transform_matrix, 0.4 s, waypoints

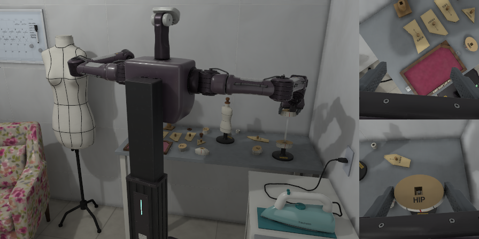R 579 -523 283, 63 21 -75, 32 -95 0, 86. L 399 332 314, 35 -15 -92, -43 -90 -1, 110. Base. Camera -1139 -669 816, 85 41 -34, 44 -90 0
right matrix: 0.708 0.316 0.632 0.579 0.235 -0.949 0.211 -0.523 0.667 -0.001 -0.745 0.283; gripper: 0.086
left matrix: 0.833 -0.429 0.350 0.399 -0.401 -0.903 -0.152 0.332 0.382 -0.014 -0.924 0.314; gripper: 0.110
base: 0.000 0.000 0.000

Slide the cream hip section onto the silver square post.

right matrix: 0.714 0.322 0.621 0.579 0.239 -0.947 0.216 -0.523 0.658 -0.006 -0.753 0.225; gripper: 0.085
left matrix: 0.833 -0.429 0.350 0.401 -0.402 -0.903 -0.152 0.331 0.381 -0.014 -0.924 0.314
